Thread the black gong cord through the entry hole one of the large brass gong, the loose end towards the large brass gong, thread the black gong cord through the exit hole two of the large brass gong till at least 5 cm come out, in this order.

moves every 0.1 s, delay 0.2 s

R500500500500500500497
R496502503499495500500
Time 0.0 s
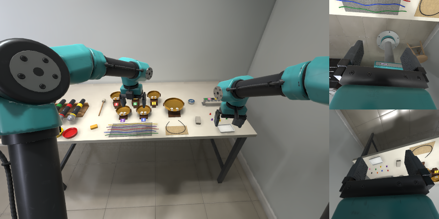C539 R576622365500600500400500509094 L463614393500600501600500491094

R490505508498486500493
R481509514497476500500
R474513519496466499494
R469516523495460498500
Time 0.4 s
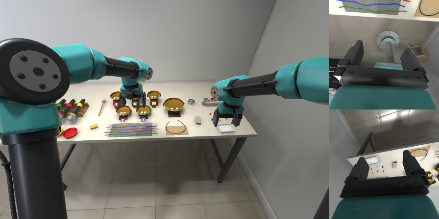C539 R573624367500600498400500495086 L463614393500600501600500491094

R467517526495456498494
R466517527495455497500
R467517527496455496494
R466518527497455495500
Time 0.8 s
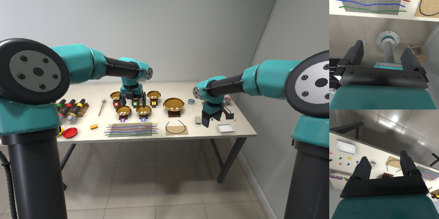C539 R559631378506600492422500438073 L463614393500600501600500491094

R466518527498455494494
R467517528499454494500
R467517529500455494494
R466517530501455494500
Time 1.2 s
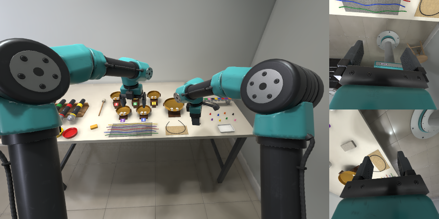C539 R545638390519598496479500402061 L463614393500600501600500491094

R466517529502455495494
R465517529503455495500
R464517530504454495494
R464516531505454496500
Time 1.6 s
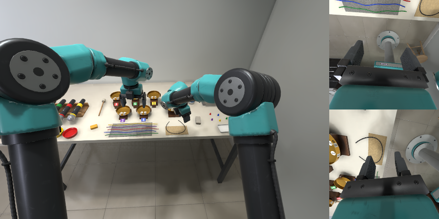C539 R530645403525596512545500411049 L463614393500600501600500491094

R464516530506455498495
R465516528506457499500
R468515525506460499500
R475511520505469500500
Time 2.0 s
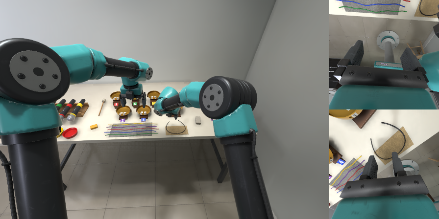C539 R514653416515593533592499460038 L463614393500600501600500491094

R482508514504478501500
R490503509503487501500
R496501504501494501497
hold
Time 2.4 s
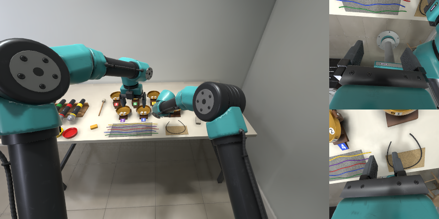C539 R505657424501591541600499498038 L463614393500600501600500491094

R500500500
hold
hold
R500507496496500500497
R500515491491501499491
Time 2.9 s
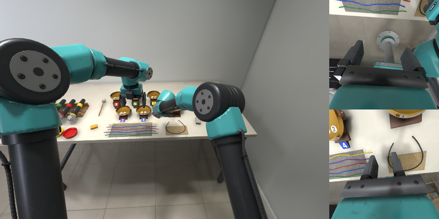C539 R504658425498591542600500504035 L463614393500600501600500491094

R498523485485501499500
R497530480481501499494
R497533480479501499500
R498532481480501499500
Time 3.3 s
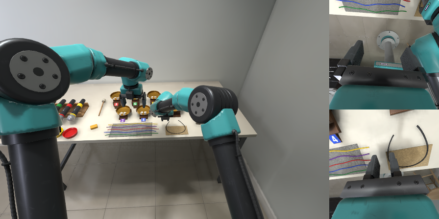C539 R503663421499595530600500503026 L463614393500600501600500491094

R499525487486501500500
R500518493492500500500
R500510497496500500500
R500504500498500500500
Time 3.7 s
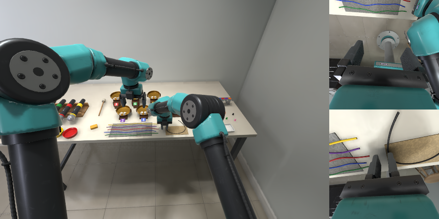C539 R502677413500600503600500501020 L463614393500600501600500491094

hold
R500500500
hold
hold
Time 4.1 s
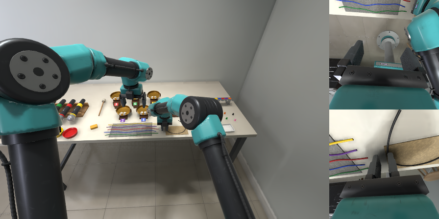C539 R502679413500600500600500501020 L463614393500600501600500491094

hold
R501503500500500500497
R501507500
R501507500
R501507500
hold
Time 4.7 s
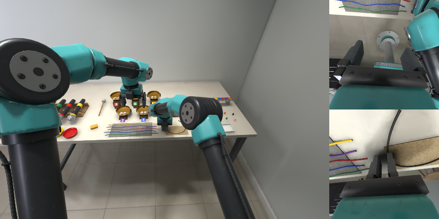C539 R503680413500600500600500501017 L463614393500600501600500491094

R500508500500500500483
hold
hold
R497507499
L500500500
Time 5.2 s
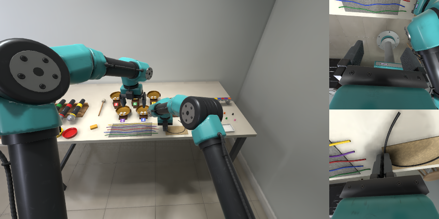C539 R504680413501600500600499501000 L463614393500600501600500491094

hold
hold
R497508498
hold
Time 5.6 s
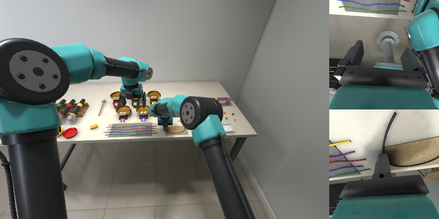C539 R504680413501600501600499501000 L463614393500600501600500491094

L499500500
hold
R497507499
R498502499
R499497500499500501511
R501495503
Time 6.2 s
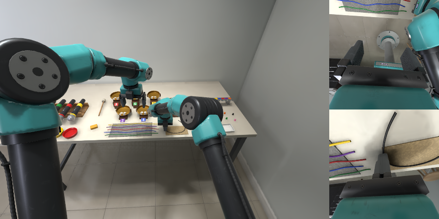C539 R504680413501600501600499501000 L463614393500600501600500491094

R502495506500501501522
R502497507
R502499507500501500500
hold
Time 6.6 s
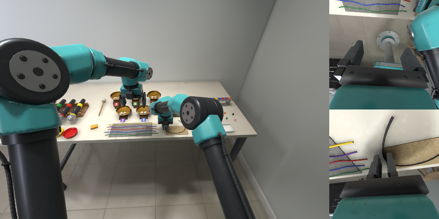C539 R504678415500600500600500501021 L463614393500600501600500491094

hold
hold
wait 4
R499504501500501500496
R499507501500501500495
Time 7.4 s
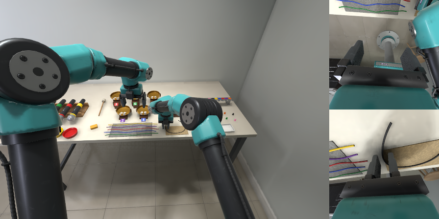C539 R504678416500600500600500500022 L463614393500600501600500491094

R500508500
R500505500
R500503500
R500502500500500500483
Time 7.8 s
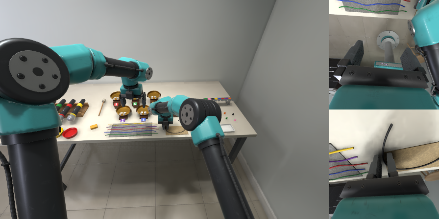C539 R504680416500600500600500499017 L463614393500600501600500491094

hold
hold
hold
hold
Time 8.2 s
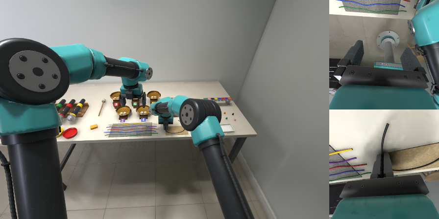C539 R504681416500600500600500499003 L463614393500600501600500491094

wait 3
R499492502500501500500
R499481505500503500500
R500472512500508500500
R501468518500513500500
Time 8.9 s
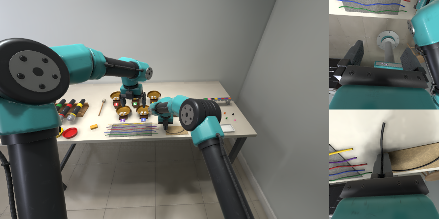C539 R504680416500600500600500498003 L463614393500600501600500491094

R501468521500516500500
R502471521500515500500
R504482519500509500500
R505491516500504500500
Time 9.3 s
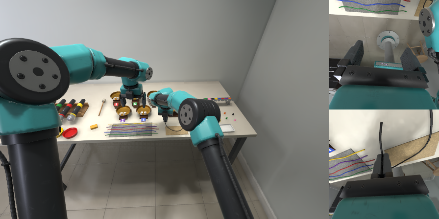C539 R505666423500600500598500481003 L463614393500600501600500491094

R504497509
hold
R500500501
hold
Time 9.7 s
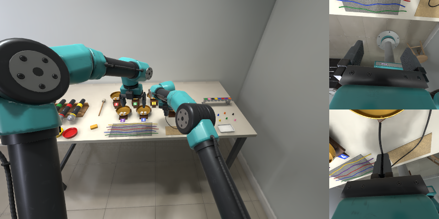C539 R506661429500600500596500472003 L463614393500600501600500491094

hold
hold
R502498501
R504497503
R504499505500501500500
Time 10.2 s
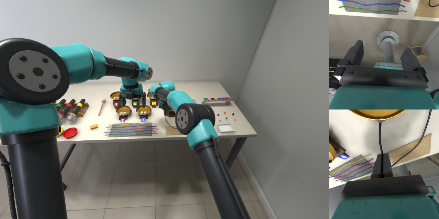C539 R506661430500600500596500472003 L463614393500600501600500491094

R503503506
R503506508501501500500
R504506511503502500500
R504506512504503499500
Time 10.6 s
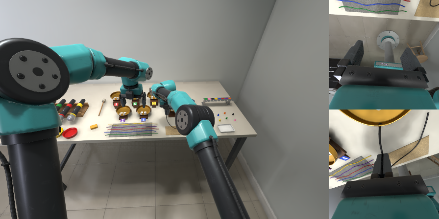C539 R508661432500600500596500471003 L463614393500600501600500491094

R503506513505504499500
R503505513506505499500
R504504513506505499500
R503504511505504499500
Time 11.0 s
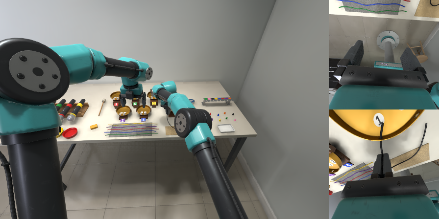C539 R510663437501600505594501467003 L463614393500600501600500491094

R503504509504503499500
R502502505503502499500
hold
hold
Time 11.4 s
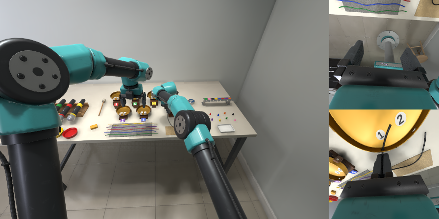C539 R511665442503599513592502461003 L463614393500600501600500491094

hold
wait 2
R500500501500500500523
hold
hold
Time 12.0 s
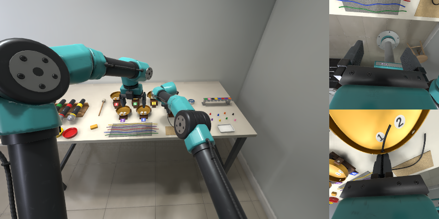C539 R511665442504599514592502461003 L463614393500600501600500491094

hold
hold
hold
R500499500
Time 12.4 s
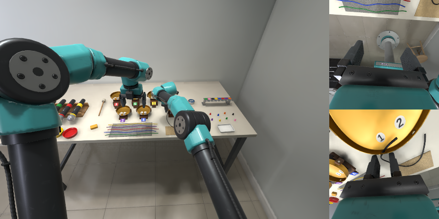C539 R511665442504599514592502461026 L463614393500600501600500491094

R500498500
R500497500
hold
hold
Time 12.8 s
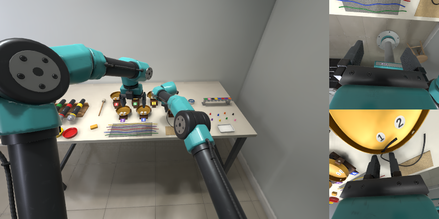C539 R511665442504599514592502461026 L463614393500600501600500491094

hold
R500493500500500502504
R501485501501499503509
R506479506503497504500
R512480512505496503503
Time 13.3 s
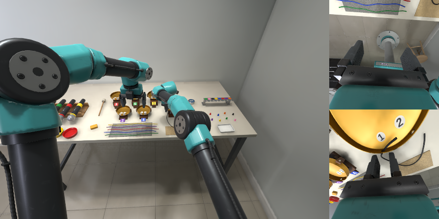C539 R511664442503599514592503461026 L463614393500600501600500491094

R518486517508495501500
R520493519509493499500
R517498515507494499500
R511500510505496499500
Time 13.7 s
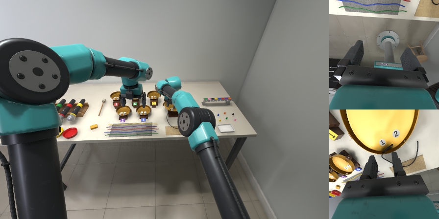C539 R516655447498598521594509467037 L463614393500600501600500491094

R505499506503498499500
R502500502
hold
R500500500
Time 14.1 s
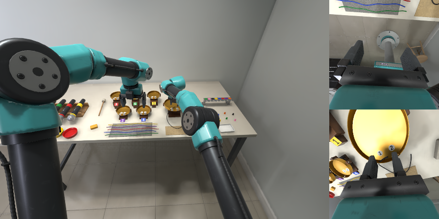C539 R522655452498596529596510474037 L463614393500600501600500491094

hold
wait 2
R499504501500497500500
R498508502501493499497
R497511503501491498500
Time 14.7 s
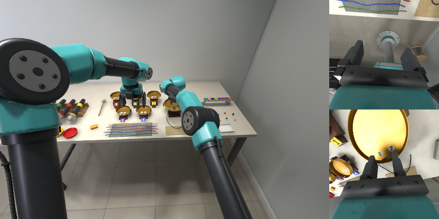C539 R522655452498596529596510474037 L463614393500600501600500491094

R496511504500490498500
R497513504500493499500
R499513504
R500509503
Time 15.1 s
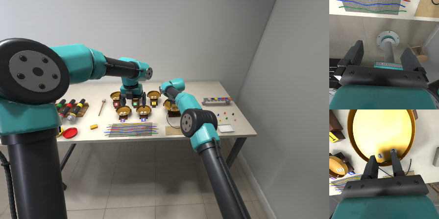C539 R520659453497596529599508486034 L463614393500600501600500491094

hold
hold
R500500500500500500466
R500500500
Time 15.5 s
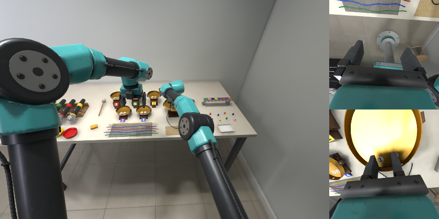C539 R520663454496596529599507488034 L463614393500600501600500491094

hold
hold
hold
hold
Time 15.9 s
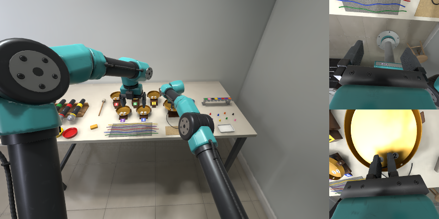C539 R520663454496596529599507488018 L463614393500600501600500491094

hold
hold
R504498503501504501500
R509496506503509503500
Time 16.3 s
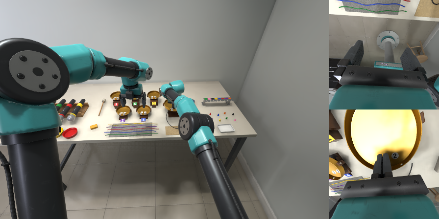C539 R520663454496596529599507488002 L463614393500600501600500491094

R515495510504514505500
R519493512506518506500
R523494513506519507500
R527493512506518507500 L500500500
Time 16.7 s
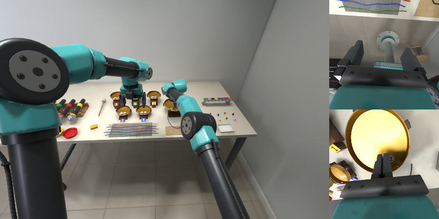C539 R525661457496594534595514473002 L463614393500600501600500491094

R533496512505517507500
R536496510504514508500
R530500507503510506500
R521499505502507504500
